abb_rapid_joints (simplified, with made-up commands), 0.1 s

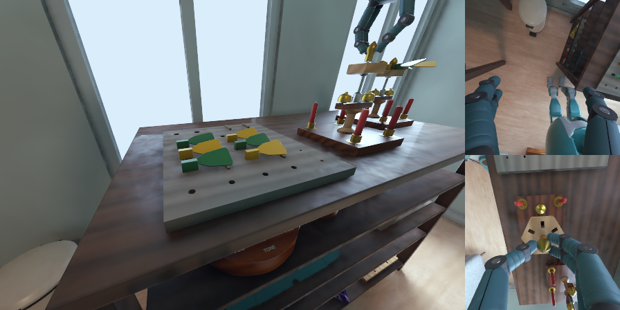R joints 110 121 -77 83 107 -102 3, 356 -616 252, 3 3 -100, 97 -22 3, 15, tips 0 -16 145, 12 15 147, -12 16 146. L joints 114 74 -53 98 -71 115 -33, 472 243 299, 0 0 -100, 0 -100 0, 126, tips 0 75 145, 12 -74 147, -12 -74 147. Torso joints 407. Base. Head -35 25. Camera 175 -53 168, 74 -52 -42, -57 -82 0
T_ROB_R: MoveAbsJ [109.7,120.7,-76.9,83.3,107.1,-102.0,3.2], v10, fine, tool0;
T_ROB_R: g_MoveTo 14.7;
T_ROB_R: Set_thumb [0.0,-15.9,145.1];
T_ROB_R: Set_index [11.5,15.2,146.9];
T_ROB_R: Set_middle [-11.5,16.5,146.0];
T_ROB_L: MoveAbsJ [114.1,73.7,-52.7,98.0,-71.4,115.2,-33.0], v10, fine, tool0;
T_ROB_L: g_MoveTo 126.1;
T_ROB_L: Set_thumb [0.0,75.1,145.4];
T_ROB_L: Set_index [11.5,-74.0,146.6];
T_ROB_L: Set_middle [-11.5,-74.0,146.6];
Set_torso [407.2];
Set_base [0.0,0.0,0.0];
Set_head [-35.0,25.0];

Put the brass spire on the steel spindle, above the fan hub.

T_ROB_R: MoveAbsJ [109.2,121.0,-77.6,83.9,107.4,-100.8,3.3], v50, fine, tool0;
T_ROB_R: g_MoveTo 15.1;
T_ROB_R: Set_thumb [0.0,-16.9,145.1];
T_ROB_R: Set_index [11.5,17.2,146.9];
T_ROB_R: Set_middle [-11.5,18.5,146.0];
Set_base [0.1,0.1,0.0];
Set_head [-34.9,25.0];
